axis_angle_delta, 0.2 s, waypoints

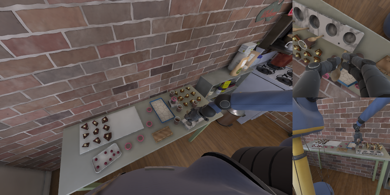R 504 -463 127, 43 -3 -90, -57 77 -29, 1, tips 0 -12 176, 15 10 177, -15 11 178. Base. Camera 131 -25 883, 64 -12 -76, -19 -98 -1

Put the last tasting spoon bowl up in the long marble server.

position: 0.4 -1.9 -0.7; rotation: 0.38 -0.92 0.13 7.8; gripper: 0.0; thumb: 0.0 0.0 -0.1; index: 0.0 0.0 0.0; middle: 0.0 -0.1 -0.1
base: 0.0 0.0 0.0
